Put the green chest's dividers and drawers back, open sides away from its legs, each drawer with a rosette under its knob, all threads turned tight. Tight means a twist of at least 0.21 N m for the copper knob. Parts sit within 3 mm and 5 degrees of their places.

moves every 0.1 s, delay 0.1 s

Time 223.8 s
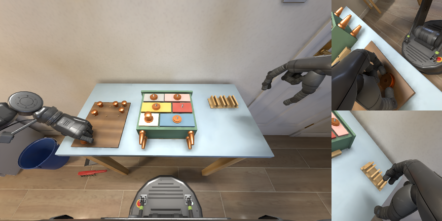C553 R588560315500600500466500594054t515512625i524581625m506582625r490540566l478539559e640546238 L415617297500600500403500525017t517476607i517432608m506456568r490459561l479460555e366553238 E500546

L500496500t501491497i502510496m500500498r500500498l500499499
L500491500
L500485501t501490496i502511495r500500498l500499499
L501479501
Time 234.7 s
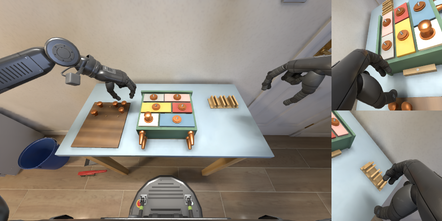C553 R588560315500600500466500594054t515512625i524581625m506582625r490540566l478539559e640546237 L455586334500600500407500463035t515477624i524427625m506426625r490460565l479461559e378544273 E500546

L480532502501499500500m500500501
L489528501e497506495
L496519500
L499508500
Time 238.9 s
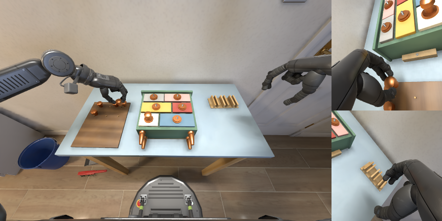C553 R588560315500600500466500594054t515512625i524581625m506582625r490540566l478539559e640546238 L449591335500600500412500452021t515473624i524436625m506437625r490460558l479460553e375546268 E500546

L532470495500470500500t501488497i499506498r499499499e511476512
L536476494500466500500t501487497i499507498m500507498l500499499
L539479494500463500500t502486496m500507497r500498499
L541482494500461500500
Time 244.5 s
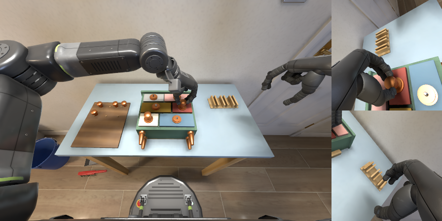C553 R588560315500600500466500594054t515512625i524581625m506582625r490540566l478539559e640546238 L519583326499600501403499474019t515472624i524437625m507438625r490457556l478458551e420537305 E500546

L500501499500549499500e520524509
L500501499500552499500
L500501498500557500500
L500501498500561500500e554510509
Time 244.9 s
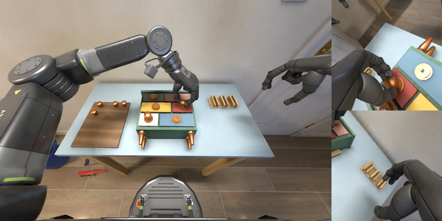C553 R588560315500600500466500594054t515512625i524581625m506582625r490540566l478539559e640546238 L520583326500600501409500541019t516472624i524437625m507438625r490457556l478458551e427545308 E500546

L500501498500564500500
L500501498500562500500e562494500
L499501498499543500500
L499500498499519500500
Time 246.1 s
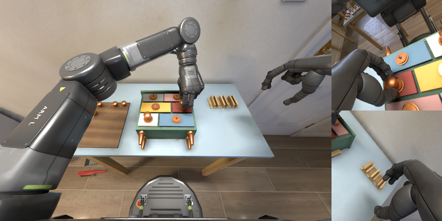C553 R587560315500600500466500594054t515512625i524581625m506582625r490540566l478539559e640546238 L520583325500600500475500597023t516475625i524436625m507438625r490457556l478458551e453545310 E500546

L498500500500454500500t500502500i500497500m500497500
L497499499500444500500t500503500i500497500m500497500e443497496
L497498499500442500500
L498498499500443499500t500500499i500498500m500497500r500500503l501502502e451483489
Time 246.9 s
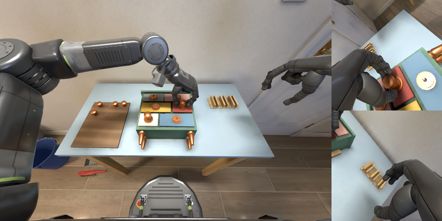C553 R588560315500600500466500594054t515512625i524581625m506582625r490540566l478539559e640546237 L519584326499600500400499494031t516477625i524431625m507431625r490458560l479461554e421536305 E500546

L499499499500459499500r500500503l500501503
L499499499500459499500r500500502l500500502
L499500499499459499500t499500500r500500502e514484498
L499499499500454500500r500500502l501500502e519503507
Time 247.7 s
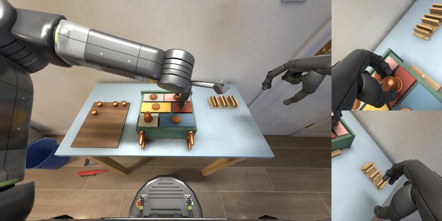C553 R588560315500600500466500594054t515512625i524581625m506582625r490540566l478539559e640546237 L519584326501600500480500402030t515476624i524431625m506431625r490459565l479462559e433518303 E500546

L499499499500442501500
L499499499500441501500e550515504
L499499499499441501500
L499500498499440500500
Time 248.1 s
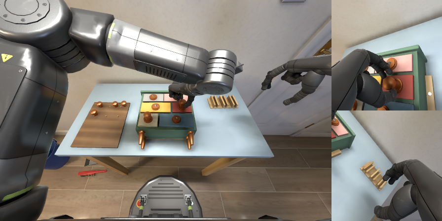C553 R587560315500600500466500594054t515512625i524581625m506582625r490540566l478539559e640546238 L519584326501600501557500418030t515476624i524431625m506431625r490459566l479462560e453519304 E500546

L499500498499444500500
L499499498500462500500e524509497
L498499499500483500500
hold
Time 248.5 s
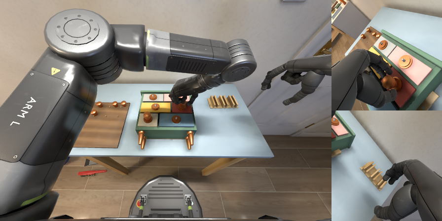C553 R587560315500600500466500594054t515512625i524581625m506582625r490540566l478539559e639546237 L519583326500600500595500469030t515476624i524431625m506431625r490459566l479462560e466525304 E500546

hold
hold
L500500499500501500500t500495500i500505500m500504500
hold
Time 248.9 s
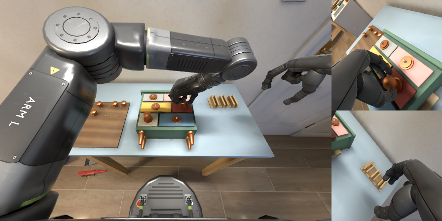C553 R587560315500600500466500594054t515512625i524581625m506582625r490540566l478539559e640546238 L519583326501600500595500470030t515476624i524431625m506431625r490459566l479462560e467525304 E500546

Lt500495500i500505500m500504500
L499499499500501500500t500501500i500505500m500504500
L498499499500503500500t501495499i499502500m500501500
L499499499500508500500t501487496i499505498m500504498r500500498l500499498
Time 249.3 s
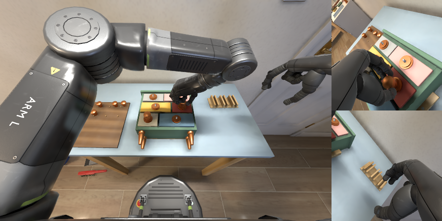C553 R587560315500600500466500594054t515512625i524581625m506582625r490540566l478539559e640546238 L519583326500600500595500469023t515474625i524436626m506435625r490459566l479462560e467525304 E500546

L499499499500517500500t502479494i499508497m500507497r500500497l500500497
L499499499500528500500t501479494i499509497m500508497r500500497l501500497
L499499499500542500500i498510497m500509497r500500497l501499497e474488501
L498499499500554500500r500500497l501499497e463493504
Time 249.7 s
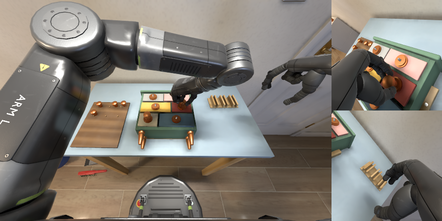C553 R587560314500600500466500594054t515512625i524581625m506582625r490540566l478539559e639546238 L519583326500600500582500442020t516471624i524436625m506435625r490459563l479461557e463523304 E500546

L498499499500560500500
L499499499500562499500r500500497l500500498
L499499500500562499500
L499499500500561500500r500499497l500500498
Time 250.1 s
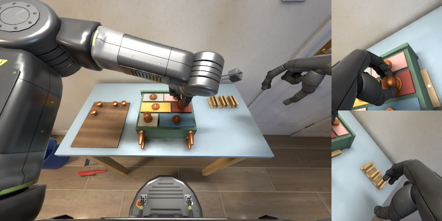C553 R587560315500600500466500594054t515512625i524581625m506582625r490540566l478539559e640546238 L519584326500600500512500401020t516471624i523436625m506435625r490459559l479460554e446522306 E500546

L499499499500558500500
L499499499500555499500
L499499500500552499500t500481494i499510497r500499499l500499499
L499499500500549499500
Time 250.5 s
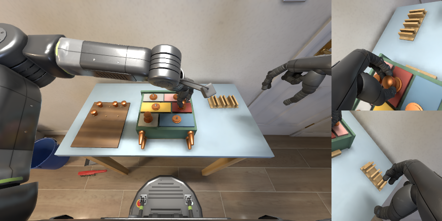C553 R588560315500600500466500594054t515512625i524581625m506582625r490540566l478539559e640546237 L519584325500600500436500423020t516471624i523436625m506435625r490459557l479460552e425530305 E500546

L500499500500546499500
L500499500500545499500r499499499l500499500e495520502
L499499500500544500500
L499499500500546500500e513520507
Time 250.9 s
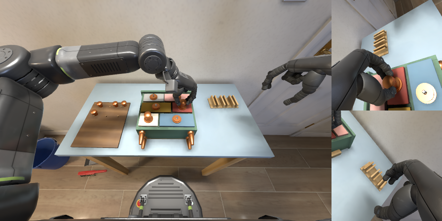C553 R588560315500600500466500594054t515512625i524581625m506582625r490540566l478539559e640546238 L519584326500600500403500477020t516471624i524436625m506436625r490457556l478459551e419539305 E500546

L499500499500549500500
L500499499501553499500
L500499499501557500500e546514510
L500500499500560500500
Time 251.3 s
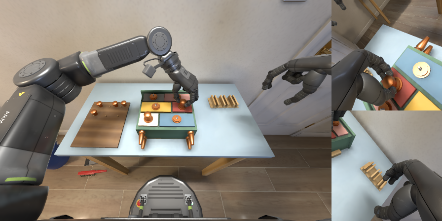C553 R588560314500600500466500594054t515512625i524581625m506582625r490540566l478539559e640546237 L519583326501600500410500544020t516471624i524436625m506436625r490457556l478459551e427547308 E500546

L500500499500562501500e562498504
L499500499500559501500e561491500
L499499499501541501500
L499499498500518501500t498481494
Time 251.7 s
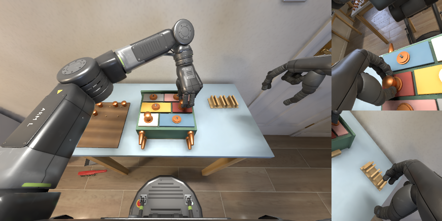C553 R588560315500600500466500594054t515512625i524581625m506582625r490540566l478539559e640546237 L519584326501600500472501596020t516471624i524436625m506436625r490457556l478459551e449548311 E500546

hold
hold
hold
L500499499501500500500t499486496i499507498m500507497e501494500
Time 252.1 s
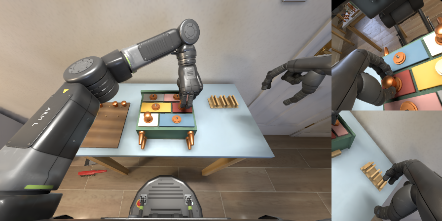C553 R587560314500600500466500594054t515512625i524581625m506582625r490540566l478539559e640546237 L519584326500600499479501598020t515471624i524437625m506436625r490457556l478459551e454547310 E500546

L500499499501499500500t500495499i500502499m500502499e498492499
L499499499501496500500t500501500i500499500m500499500
L499499499500489500500t500501500i500499500m500499500
L499500499500471500500t500501500i500498500m500498500
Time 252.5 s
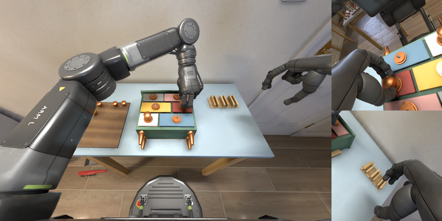C553 R588560314500600500466500594054t515512625i524581625m506582625r490540566l478539559e640546237 L519584326500600500475500597023t515473625i525435625m507434625r490457556l478459551e453545310 E500546

L499499500500453500500t500502500i500498500m500498500e453501500
L498498499500444500500t500502500i499497500m500497500
L498497499500442500500e444490492
L498498498500444499500i500498500r500500501
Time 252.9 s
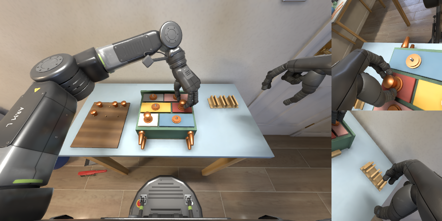C553 R587560314500600500466500594054t515512625i524581625m506582625r490540566l478539559e640546237 L519584326499600500422499563028t515475625i524432625m507432625r490457556l478459551e437545310 E500546

L499498499500446499500i500499500r500502504l500501504e462476488
L500498499500450499500r500501503l500501503
L499498499500455499500r500501506l501502505
L499499499500458499500r500501505l501501504e493461488
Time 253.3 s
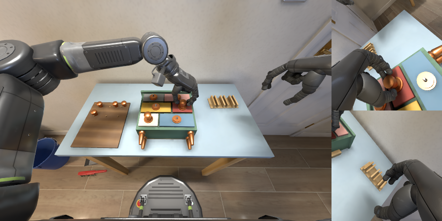C553 R588560315500600500466500594054t515512625i524581625m506582625r490540566l478539559e640546237 L519584326500600500400500494030t515476625i524431625m507431625r490459559l478460554e421537305 E500546

L499498499500458499500r500501505l500500503
L499498498500460500500l500500502
L499499498500458500500r500500502e515485499
L499499499500453500500l501500501e522507509
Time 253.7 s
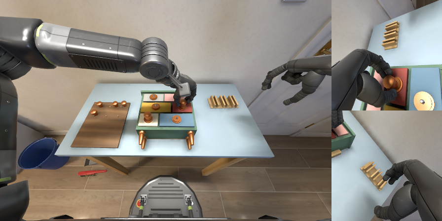C553 R588560315500600500466500594054t515512625i524581625m506582625r490540566l478539559e640546238 L519583326500600500419500441030t515476625i524431625m507431625r490460565l478461558e421521301 E500546

L500499500500446499500l501500501
L500498501500443499500
L500499500500442500500
L499499499500441501500e556487499
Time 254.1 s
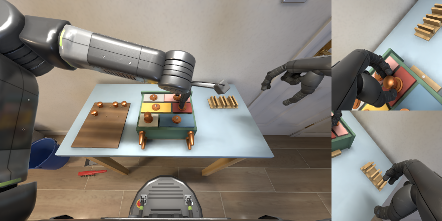C553 R588561315500600500466500594054t515512625i524581625m506582625r490540566l478539559e640546238 L519584326501600500481500402030t515476625i524431625m507431625r490460566l479461559e433521304 E500546

L499499499500441501500
L499499499499441500500e551512502
L499499499499441500500
L498500498499442500500
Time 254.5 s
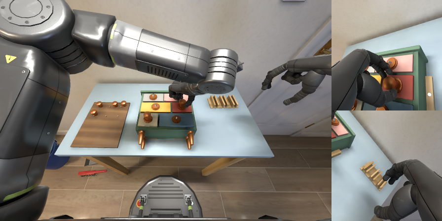C553 R587560315500600500466500594054t515512625i524581625m506582625r490540566l478539559e639546238 L519583326501600500559500420030t515476625i524431625m507431625r490460566l479461559e453519304 E500546

L499499498499445501500e536512496
L499499498500464501500
L499499499500486500500
hold
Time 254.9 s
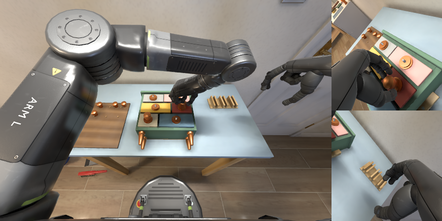C553 R587561315500600500466500594054t515512625i524581625m506582625r490540566l478539559e639546238 L519584326500600500595500470030t515476625i524431625m507431625r490460566l479461559e467525304 E500546

hold
hold
Lt500494500i500505500m500505500
hold
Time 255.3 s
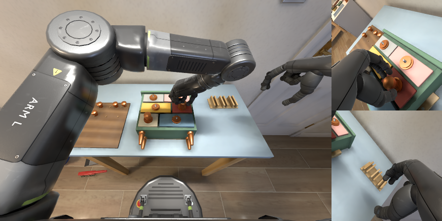C553 R587561315500600500466500594054t515512625i524581625m506582625r490540566l478539559e640546238 L519584326501600500595499470029t515475625i524431625m507431625r490460566l479461559e467525304 E500546

Lt500494500i500505500m500505500
L499499499500501500500t500501500i500506500m499500500
L499499499500504500500t500492498i499504499m500504499r500500499
L499499499500508500500t501484495i499506498m500507497r500500497l500500497
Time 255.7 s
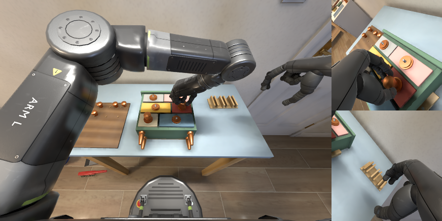C553 R587561315500600500466500594054t515512625i524581625m506582625r490540566l478539559e640546238 L519584326500600500595500469023t515473625i524436626m506434626r490460566l479461559e467525304 E500546

L499499499500517500500t501483495
L499499499500528500500t501485496i499506498r500500497l501500497
L499499499500542500500i499507498r500500497l501499498e477489501
L498499499500553500500l501499498
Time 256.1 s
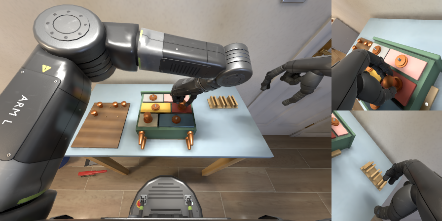C553 R587561315500600500466500594054t515512625i524581625m506582625r490540566l478539559e639546238 L519584326500600500582500442021t516471624i524436626m507435625r490460563l479461556e463524305 E500546

L498499499501560499500t501485496r500500497l500500498
L499499499500562499500t501483494i498508497m499507497l500500498e447510507
L499499500500562500500t501481494i498509497m499508497r500499497l500500498
L499499500500561500500t501480494i498510497m499509497r500499497l500499498
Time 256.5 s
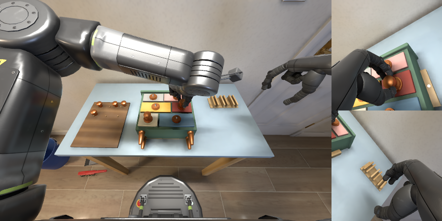C553 R587560315500600500466500594054t515512625i524581625m506582625r490540566l478539559e640546238 L519583326500600499512499401020t516471624i524436625m506435625r490460559l479460554e446522306 E500546

L499499499500558500500l500499498
L499499499500554499500t500481494r500499498e457518496
L499499500500551499500l500499499
L499499500500548499500
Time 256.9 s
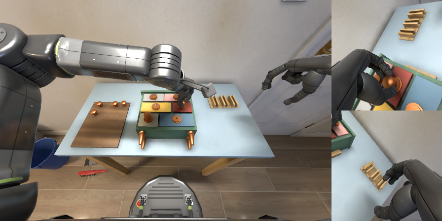C553 R588560315500600500466500594054t515512625i524581625m506582625r490540566l478539559e640546237 L519583325500600500436500423020t516470624i523436625m505436625r490459557l478459551e425530305 E500546

L499499500500546499500r500498499
L500499500500545499500
L500499500500545500500e505520505
L500499500500545500500
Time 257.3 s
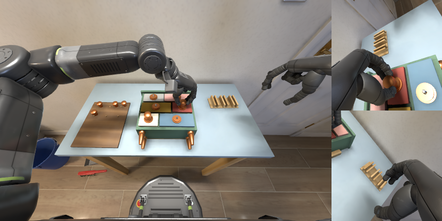C553 R588560315500600500466500594054t515512625i524581625m506582625r490540566l478539559e640546237 L519583326500600500403500477020t516471624i523436625m505436625r490457556l478458551e419539305 E500546

L500499500500549500500
L499500499500552500500
L499500499500557500500t499481494m501508497e545513510
L500500499500559500500
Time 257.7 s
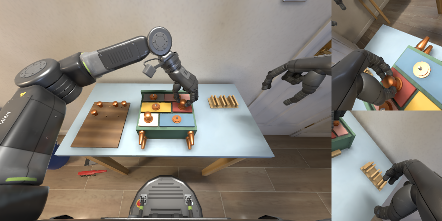C553 R588560315500600500466500594054t515512625i524581625m506582625r490540566l478539559e640546237 L519584326500600500411500545020t516470624i523436625m505436625r490457556l478458551e427548308 E500546

L500499499500561500500
L500499498500560501500e563491500
L500499498500542501500
hold
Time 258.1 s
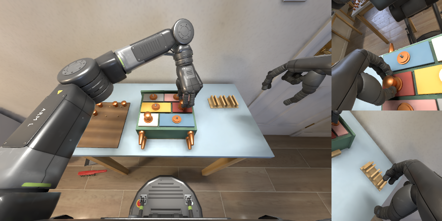C553 R588560314500600500466500594054t515512625i524581625m506582625r490540566l478539559e640546237 L519583326501600500471501596020t516471624i524436625m506436625r490457556l478458551e449548311 E500546

L498500498
hold
hold
Lt498486496i499508498m500506498e503494500
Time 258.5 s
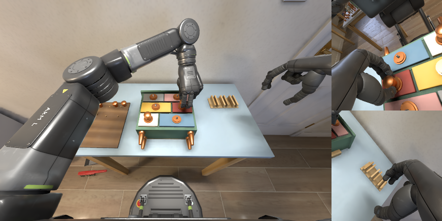C553 R587560314500600500466500594054t515512625i524581625m506582625r490540566l478539559e640546237 L519584326501600500478501598020t516471624i524436625m506436625r490457556l478458551e454547310 E500546

Lt499495499i500503499m500502499
L499499499500496500500t500501500i500499500m500499500
L499499499500489500500t500501500i500498500m500499500
L499499499501472500500t500501500i500498500m500498500e471499501
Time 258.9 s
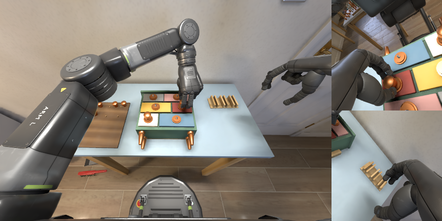C553 R588560315500600500466500594054t515512625i524581625m506582625r490540566l478539559e640546237 L519584326500600500475500597023t516473625i524435625m506435625r490457556l478458551e453546310 E500546

L499499499501454500500t500501500i500497500m500497500
L498499499500443500500t500502500i500497500m500496500e443496497
L498499499499441499500
L498498499500444499500m500499500r500501501l500501501e453483490
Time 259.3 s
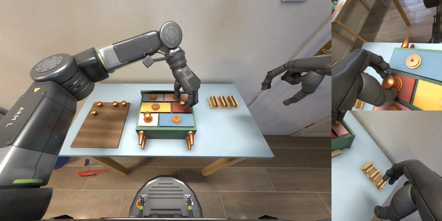C553 R587560314500600500466500594054t515512625i524581625m506582625r490540566l478539559e640546237 L519584326499600500422499562028t515475625i524431626m506431625r490457556l478458551e437545310 E500546

L499498499500446499500r500501502l500500503
L499498498500450499500r500502506l500501504
L499499498500455499500r500501504l501503504
L499498499500458499500r500501506l501502505e494460488
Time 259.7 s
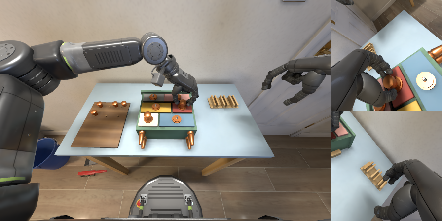C553 R588560315500600500466500594054t515512625i524581625m506582625r490540566l478539559e640546237 L519584326500600500400500494030t515475625i524431626m506431625r490459560l478459554e421537305 E500546

L500498499500459499500r500501505l500500503
L499499499500460500500l500500503
L499500499500458500500e516487500
L499499499500453500500r500500501e521507509
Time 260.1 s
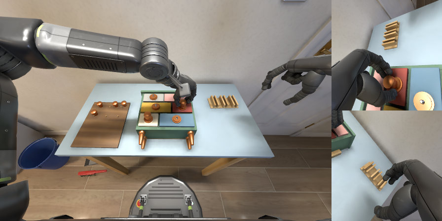C553 R588560315500600500466500594054t515512625i524581625m506582625r490540566l478539559e640546238 L519584326500600500419500441030t515475625i524431626m506431625r490460565l478461559e421521301 E500546

L500499500500447499500
L500498500500443499500
L500498500500441500500
L500499499499441501500e558490500
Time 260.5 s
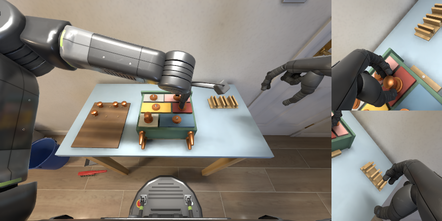C553 R588561315500600500466500594054t515512625i524581625m506582625r490540566l478539559e640546238 L519584326501600500481500402030t515475625i524431626m506431625r490460566l478461559e433521304 E500546

L499499499499440501500
L498499499500441501500e551512502
L498498498500442500500
L498500498499441500500
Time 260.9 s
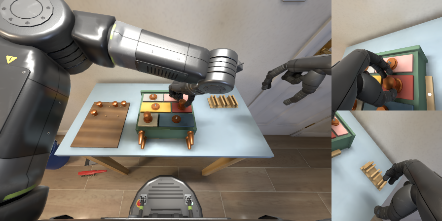C553 R587560315500600500466500594054t515512625i524581625m506582625r490540566l478539559e639546238 L519583326501600501559500419030t515475625i524431626m506431625r490460566l478461559e453519304 E500546

L499499498499445500500e539512496
L500499498499464501500
hold
L498499499500498500500
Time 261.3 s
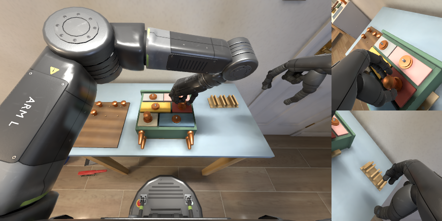C553 R587560314500600500466500594054t515512625i524581625m506582625r490540566l478539559e639546238 L519583325500600500595500469030t515475625i524431626m506431625r490460566l478461559e467525304 E500546

hold
hold
Lt500494500i500506500m500505500
hold
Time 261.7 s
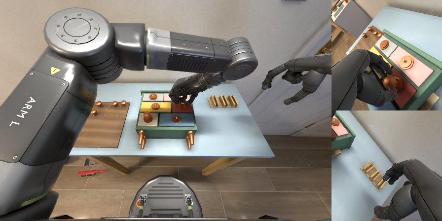C553 R587560314500600500466500594054t515512625i524581625m506582625r490540566l478539559e640546238 L519583326500600500595500470029t515475625i524431626m506431625r490460566l478461559e467525304 E500546

Lt500494500i500506500m500505500
L499499499500501500500t500498499i499502499m500501499
L499500499500503500500t500491497i499505498m500504498r500500499l501500499
L499500499500507500500t501483495i498508498m499507497r500500497l501500497
